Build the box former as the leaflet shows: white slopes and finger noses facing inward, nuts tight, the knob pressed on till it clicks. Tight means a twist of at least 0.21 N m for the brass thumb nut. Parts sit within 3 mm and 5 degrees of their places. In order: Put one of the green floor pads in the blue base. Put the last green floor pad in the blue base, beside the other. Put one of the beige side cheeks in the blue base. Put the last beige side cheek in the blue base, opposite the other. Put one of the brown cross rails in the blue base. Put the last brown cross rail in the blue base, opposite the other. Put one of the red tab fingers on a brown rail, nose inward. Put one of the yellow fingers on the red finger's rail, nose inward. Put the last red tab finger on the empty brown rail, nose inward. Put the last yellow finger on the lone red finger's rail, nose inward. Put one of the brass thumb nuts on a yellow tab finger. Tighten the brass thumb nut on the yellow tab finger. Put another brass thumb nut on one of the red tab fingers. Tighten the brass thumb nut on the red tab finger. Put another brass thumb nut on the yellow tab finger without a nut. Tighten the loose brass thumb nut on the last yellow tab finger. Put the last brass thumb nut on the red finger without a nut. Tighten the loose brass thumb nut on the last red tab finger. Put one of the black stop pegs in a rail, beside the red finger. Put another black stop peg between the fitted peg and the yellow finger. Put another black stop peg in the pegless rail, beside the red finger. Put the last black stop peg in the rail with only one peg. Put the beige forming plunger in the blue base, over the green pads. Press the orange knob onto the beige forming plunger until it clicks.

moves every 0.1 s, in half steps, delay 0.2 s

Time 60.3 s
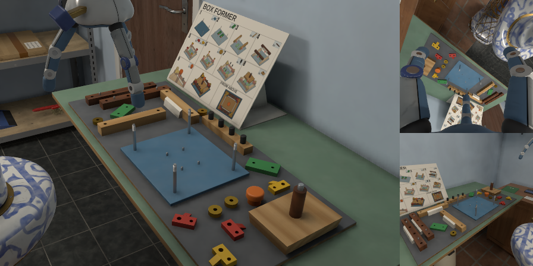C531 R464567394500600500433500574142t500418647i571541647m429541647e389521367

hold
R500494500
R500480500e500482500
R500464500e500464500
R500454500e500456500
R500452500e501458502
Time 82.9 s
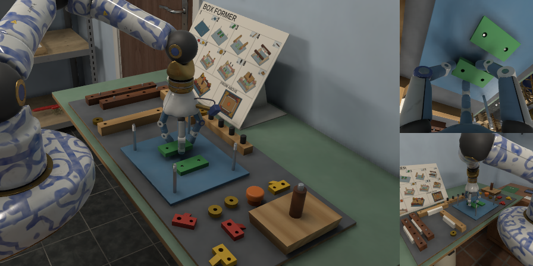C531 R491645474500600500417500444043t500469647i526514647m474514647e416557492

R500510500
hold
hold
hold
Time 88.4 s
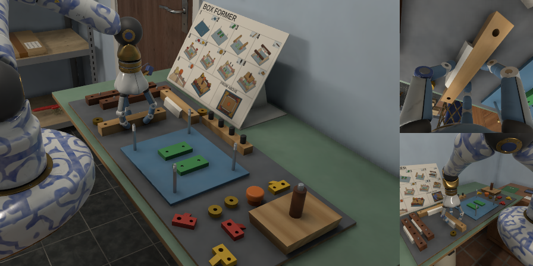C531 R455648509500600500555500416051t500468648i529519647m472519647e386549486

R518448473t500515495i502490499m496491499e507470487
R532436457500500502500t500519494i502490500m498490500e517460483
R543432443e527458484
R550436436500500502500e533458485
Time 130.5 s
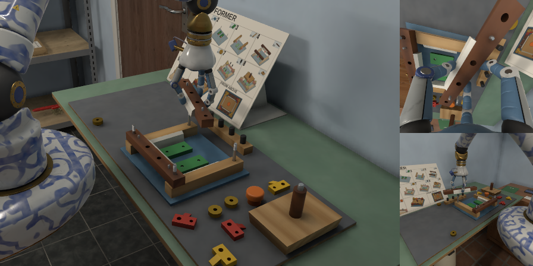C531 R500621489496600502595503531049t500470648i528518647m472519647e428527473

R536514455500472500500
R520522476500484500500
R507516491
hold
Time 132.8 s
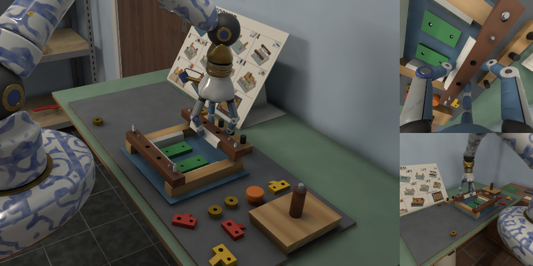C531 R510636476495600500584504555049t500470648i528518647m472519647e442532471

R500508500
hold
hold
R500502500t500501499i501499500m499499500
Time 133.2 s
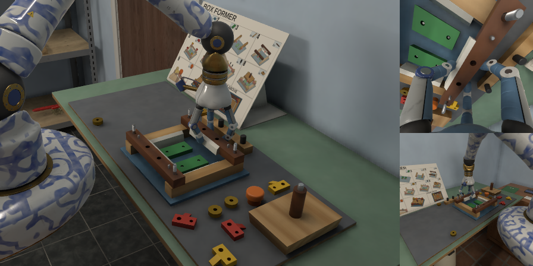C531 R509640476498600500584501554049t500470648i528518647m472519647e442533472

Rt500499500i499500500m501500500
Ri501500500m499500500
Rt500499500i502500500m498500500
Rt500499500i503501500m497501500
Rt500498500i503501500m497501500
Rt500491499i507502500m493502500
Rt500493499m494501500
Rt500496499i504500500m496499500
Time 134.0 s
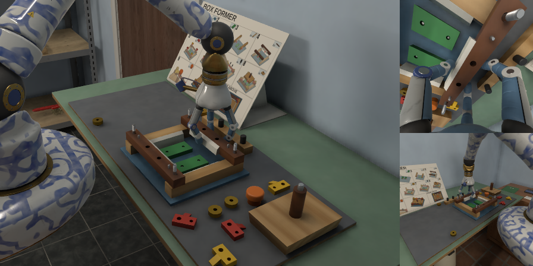C531 R509640476498600500584502554056t500466648i531521647m469521647e442533472

Ri500499500m500498500
Ri498498500m502498500
R502500500t500501500
R502488500m502498500
R500470498
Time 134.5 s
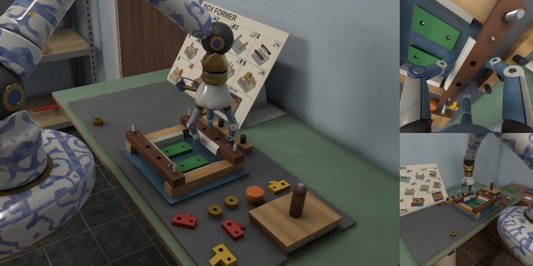C531 R509640476498600500584501554064t500461647i535520647m465521647e442533472

R500450482
R504436458
R508440432
R514458409e507472464
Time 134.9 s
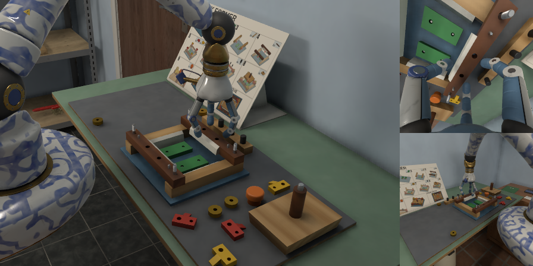C531 R510632473499600500584501555061t500461647i534520647m467519647e440530470

R517484397500502500500
R515506395
R515522393498502500500
R515528393e547506472
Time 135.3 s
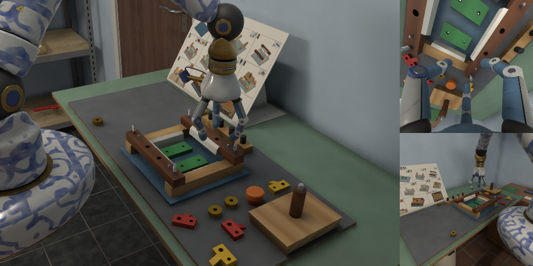C531 R513626451499600501584500554061t500461647i534520647m467519647e444522460

R515530393e549510470
R515530395500502500500e551512466
R515532397e551514462
R517530399498502498500e552516458
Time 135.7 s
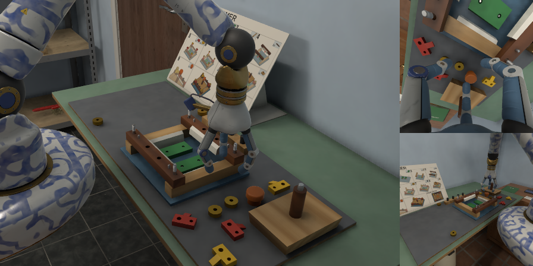C531 R517632427499600500585501553061t500461647i534520647m467519647e455524452

R514530411e545518462
R510528433e539518469
R506532458e530520480
R504536478e523520490
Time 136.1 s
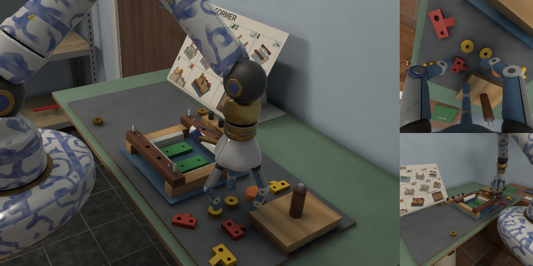C531 R520638410500600500585500552061t500461647i534520647m467519647e463527445

R501528494e514514497
R500512500e506506501
hold
R500500500
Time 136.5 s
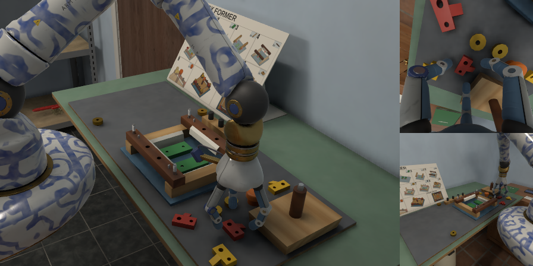C531 R521645406500600500585500552061t500461647i534520647m467519647e469531443

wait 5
R502510498
R504520496
R504522498
R500520500
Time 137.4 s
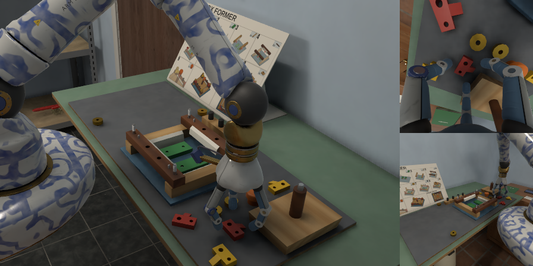C531 R521647405500600500585500552061t500461647i534520647m467519647e470533442

R498512500
hold
R500500500
hold
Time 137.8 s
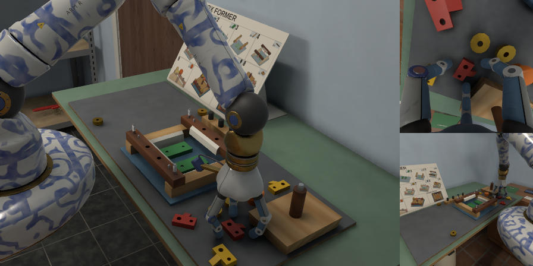C531 R521650405500600500585500552061t500461647i534520647m467519647e471534442

Rt500508500i495497500m506497500
Rt500506501i496498501m505497501
Rt500506501i496498501
Rt500507500i496497500m505497500
Rt500508499i495497500m506496499
Rt500508499i495497500m506496499
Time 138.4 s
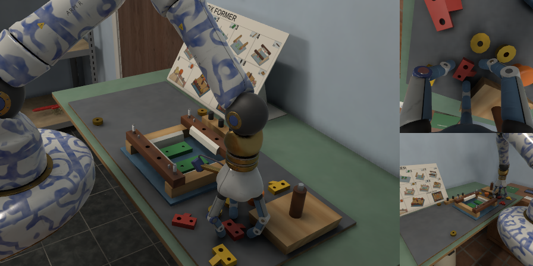C531 R521650405500600500585500552051t500468648i530518647m471517648e471534442

Rt500507499i495497499m506497499
Ri494497500
Rt500504499i494497499m504498499
Rt500505499i495496499m505496499
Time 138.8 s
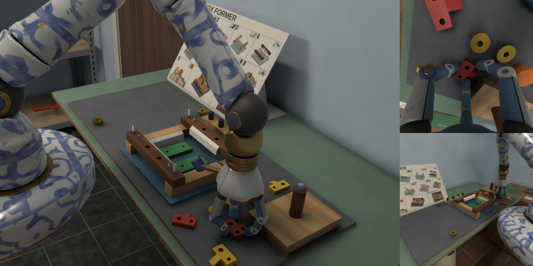C531 R521650405500600500585500552036t500477647i525515647m478513647e471534442

Rt500507499
Rt500508499m504495500
Rt500509498m503495499
R500496500t500509497m503494499
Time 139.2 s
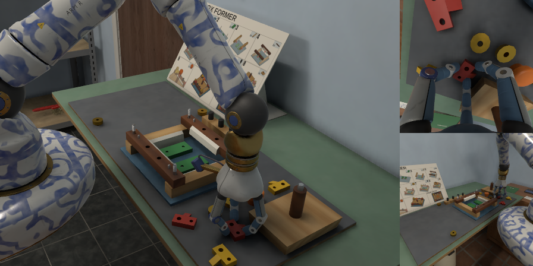C531 R521650405500600500585500552032t500478647i523514648m481512647e471534442

R500480500
R498460504
R487438515
R473424532e444454519
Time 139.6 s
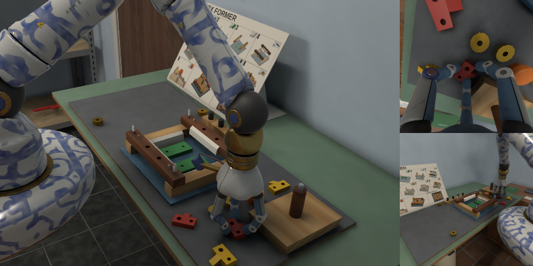C531 R521647405500600500585500552032t500479648i522515648m480512648e469531442

R455430552502498502500e429452528
R442448569
R435458577500498504500
R433462579
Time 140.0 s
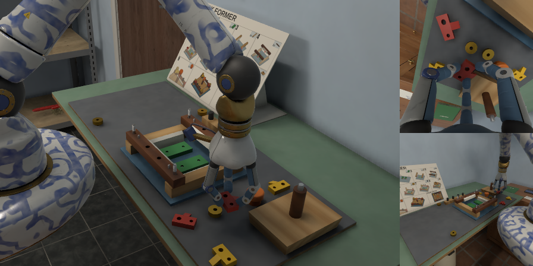C531 R516634412500600500585500553032t500479648i522515648m480512648e459523446

R433470581500498504500e416466519
R430478584t500497499m501500498e420472515
R428486586500498504500t500496498m501501498e425478512
R429492584500498504500m502502498e431484506
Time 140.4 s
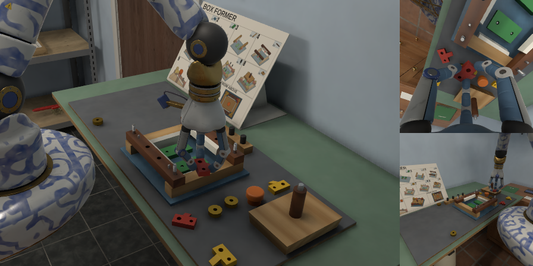C531 R499625431499600500584501554030t500481647i522512647m478512649e436512450

R429496584502498504500t500497499m505500498e436488502
R429496582502498504500t500500501m505499499
R429496584t500502502m502498500
R431496584500498504500
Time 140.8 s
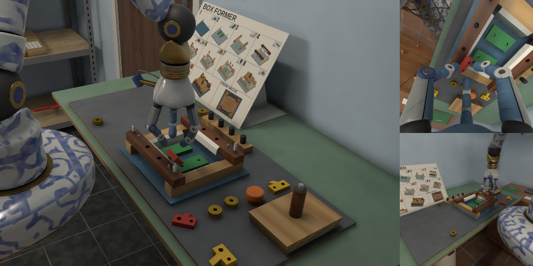C531 R486623447497600500584503555031t500477645i520511647m479514647e424510451

R435500579502498504500m499499501e455500506
R442506571502498504500e463506513
R460516549
R477524528
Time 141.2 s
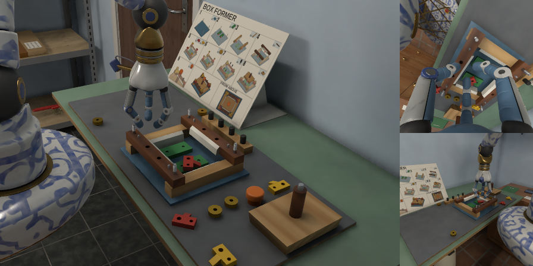C531 R470623465495600499583504556028t500479647i520511646m481512647e412508451

R491518511
hold
hold
hold
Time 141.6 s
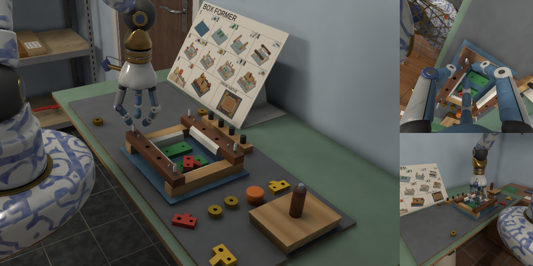C531 R464627472494600499583505556028t500479647i520511646m481512647e409510455

hold
hold
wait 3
R504488498500510500500t500497499i501501500m499500499
R506476497498526500500
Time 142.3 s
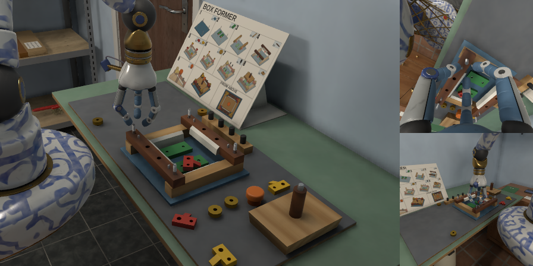C531 R464627472494600500583505556028t500479647i520511646m481512647e409510455

R513482493496550500500t500498500
R519492490496570498500e487518529
R523500490496582498500e487526539
R521502488496586498500e490530543
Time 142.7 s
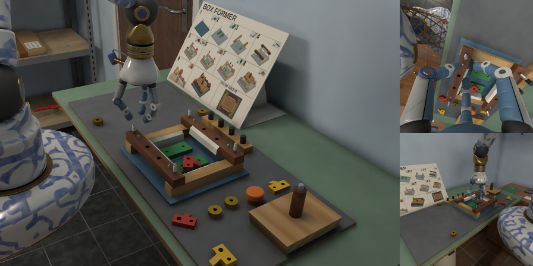C531 R466623471494600500595506532031t500476646i521512647m480512646e407510455

R521504488496588498500
R523504488496588498500
R523506488496588498500
R523508488496588498500
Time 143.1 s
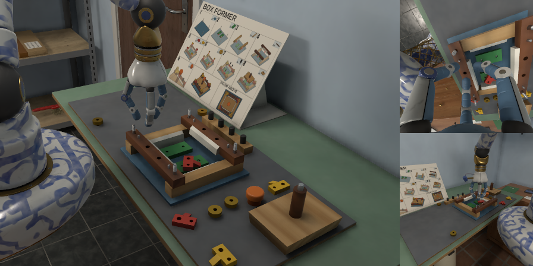C531 R472624468496600500591504460031t500477647i521512647m480512646e405518466

R523510488496588498500e504544545
R523510488496588498500e506544543
R521512488498588498500e511542539
R521512488498588498500
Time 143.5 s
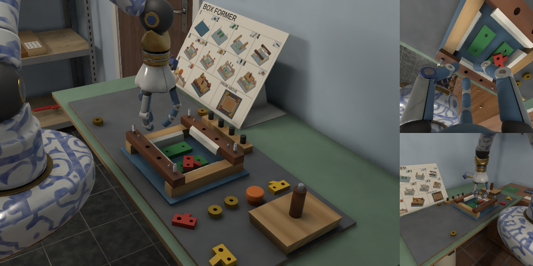C531 R476626466497600500554502416031t500477647i521512647m480512646e406524473

R521512488498588498500
R523512490498588498500
R523510488498588498500e518544530
R523510488498588498500
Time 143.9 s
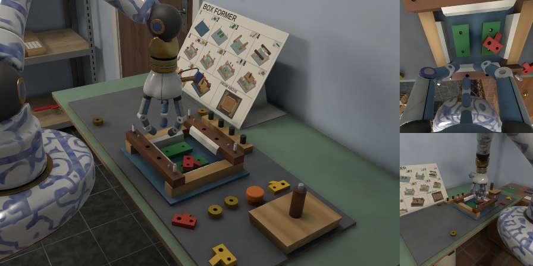C531 R482629464498600500482500402031t500477647i521512647m480512646e410535482

R523512488498588498500
R523512488498588498500
R523512488498588498500e521538518
R521512490500586498500e519540518
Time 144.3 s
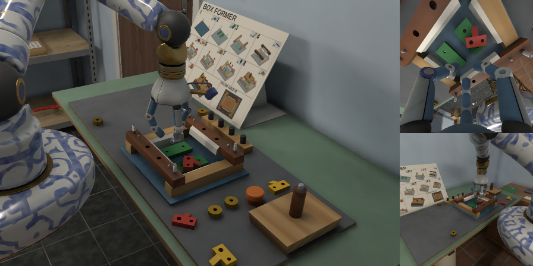C531 R486631461498600500431499428031t500477647i521512647m480512646e414542486

R521516490500582496500
R519520490500572498500
R513526493500550498500
R506528497500526498500
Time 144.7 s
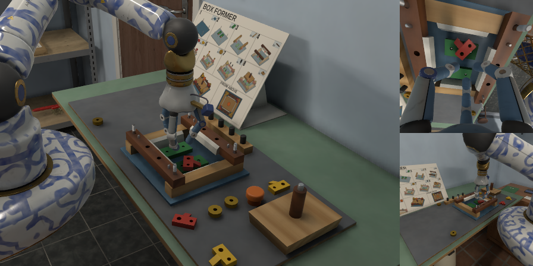C531 R491635459500600500402500483031t500477647i521512647m480512646e418550490

R502518498
R500506498500502500500
R500500500
hold
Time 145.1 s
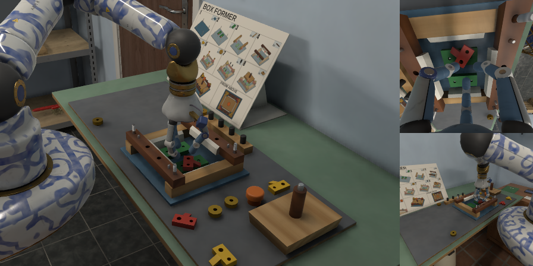C531 R492639458500600500400500501031t500477647i521512647m480512646e421554491

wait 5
Rt500494500i496498501m504498501
hold
Rt500494500
Rt500493500i496498501m504498501
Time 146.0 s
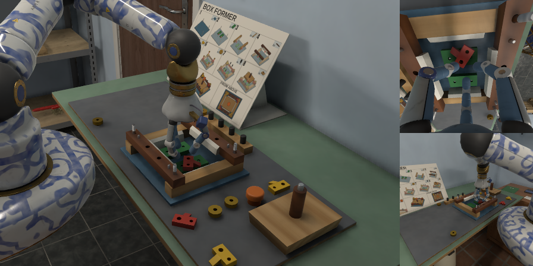C531 R492639458500600500400500501031t500474647i520511647m481511647e421554491

Rt500493499i496498500m504498500
Rt500493500i495498500m504498500
Rt500496500i494497499m505497499
hold
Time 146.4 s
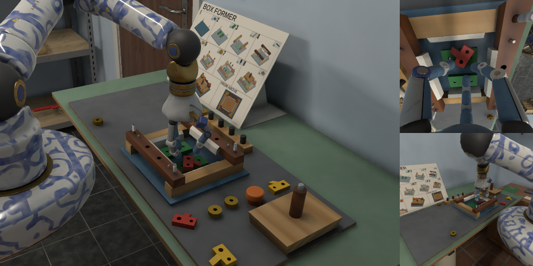C531 R492639458500600500400500501030t500465646i515509648m485509648e421554491

Ri497498499
hold
hold
R502510500
R504520498
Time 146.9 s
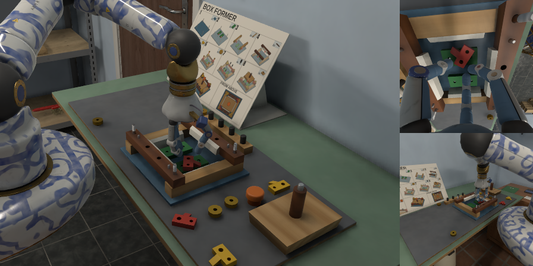C531 R492639458500600500400500501025t500463647i510506647m489506647e421554491

R502522498500498500500
R500520500e501516506
R500512500
hold
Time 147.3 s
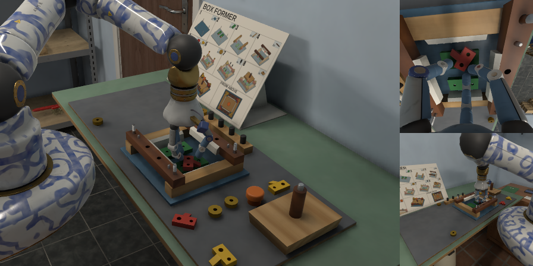C531 R493643458500600500400500500025t500463647i510506647m490506647e423557492

hold
hold
Rt500508500i497498500m503498500
hold
Rt500508500m503498500
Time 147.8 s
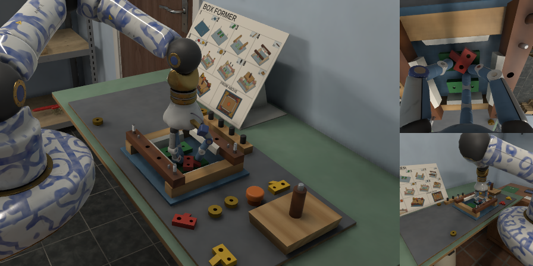C531 R493644458500600500400500500025t500463647i510506647m490506647e423557492

Rt500508499i497498499m503498499
Rt500509499i496497498m504497499
Rt500510498i495495497m505496498
Rt500511497i494493496m505494497
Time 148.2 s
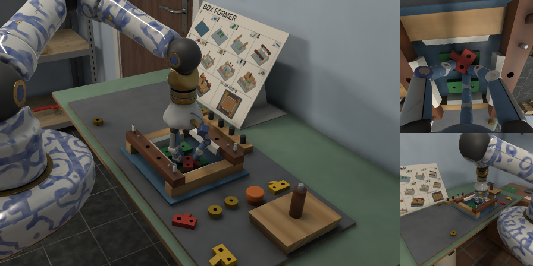C531 R493644458500600500400500500018t500469647i508506648m492506647e423557492

Rt500513496i494492496m505492496
Ri495491496m504491496
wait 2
R498480500
R492458503500496500500
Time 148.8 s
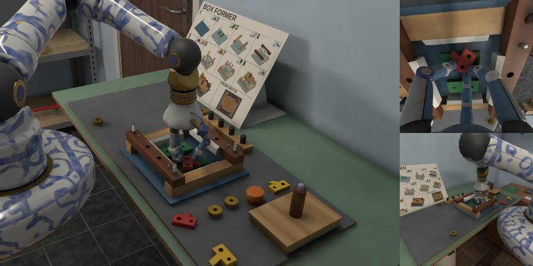C531 R493644458500600500400500500016t500471648i508506647m493506648e423557492

R471444512500486502500
R448442522500474504500e437464491
R429450530502466504500e419464489
R419460535502460504500e409466482
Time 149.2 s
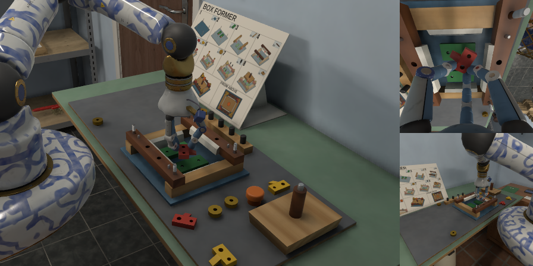C531 R487633461500600500401500490016t500470648i508505647m493505648e414550490

R415466537502456504500e406468476
R415468537501456506500e406470470
R421474533501460506500e419474467
R431484528502466504500e432482468
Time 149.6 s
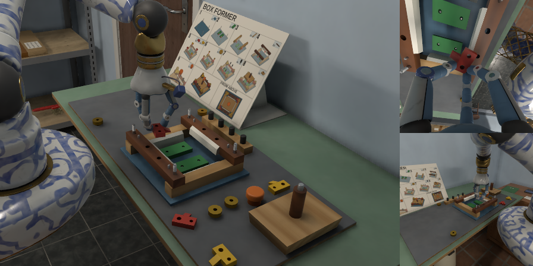C531 R471626467498600501407498463016t500470648i508505647m493505648e398545487

R454504520502478504500e459494482
R477520510502488502500e486504497
R494518503
R498506500
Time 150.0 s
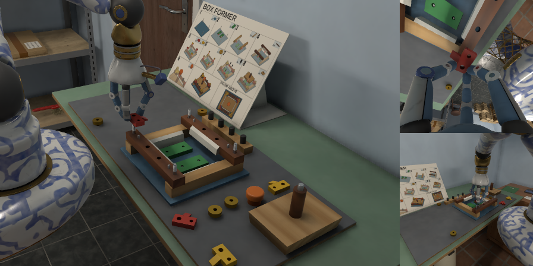C531 R458625473495600502417497444016t500470648i508505647m493505648e383542481

hold
R500500500500500502500
hold
hold
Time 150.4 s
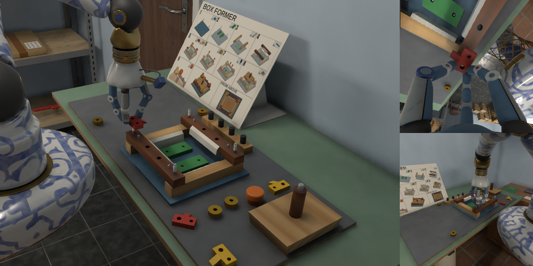C531 R458626473495600502417497444016t500470648i508505647m493505648e383542481

hold
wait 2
R502500500500500496500
R504502500
R502504500500498496500
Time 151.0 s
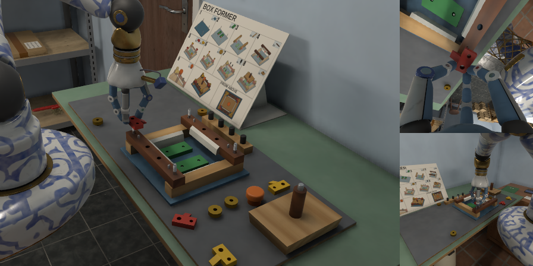C531 R458626473495600502417497444016t500470648i508505647m493505648e383542481

R502506500
R500510500500500500500
R500514500
R502516500
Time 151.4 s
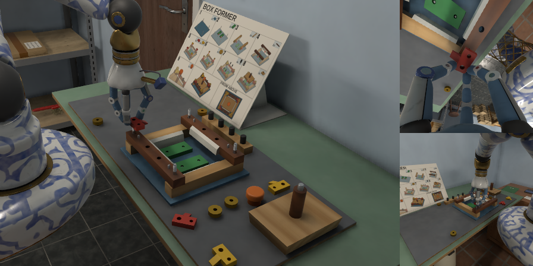C531 R458628473497600502418499443016t500470648i508505647m493505648e383542481

R502514498
R500516498
R500518500500500498500
R498516500499500494500
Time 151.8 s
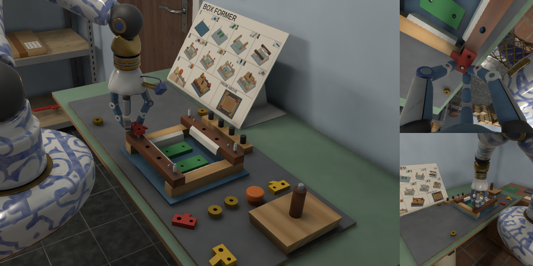C531 R458631473496600502418498443016t500470648i507505647m492505648e384543482

R496512500499500490500
hold
hold
hold
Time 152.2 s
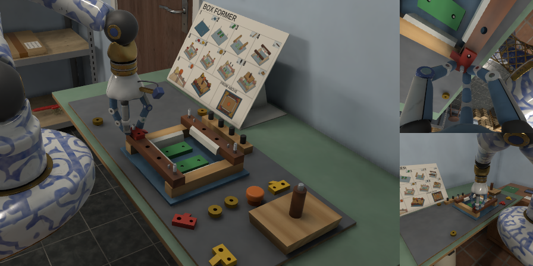C531 R458634473501600502418502443016t500470648i507505647m492505648e381546483

hold
Rt500493500i504502500m496502500
Rt500494499
Rt500495498
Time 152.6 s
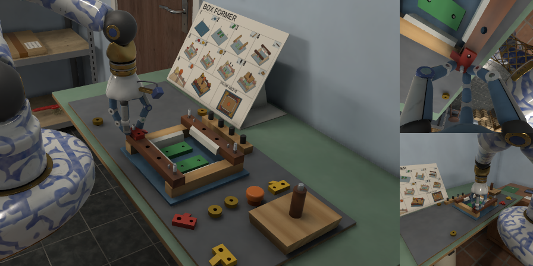C531 R458634473501600502418502443016t500470648i507505647m492505647e381546482

Rt500493499i504502500m497502501
Rm498501500
Rt500497501
Rt500501500i501500500m499500499
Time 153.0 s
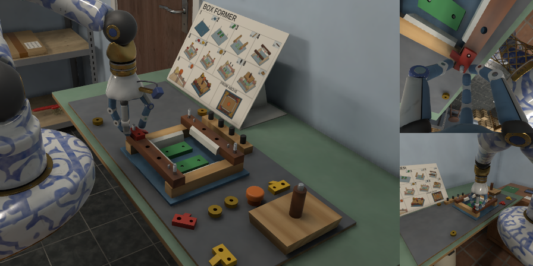C531 R458634473501600502418502443027t500462646i512508647m489508648e381546482

hold
hold
R500488500t500501500m499500500
R500478500
R500474500
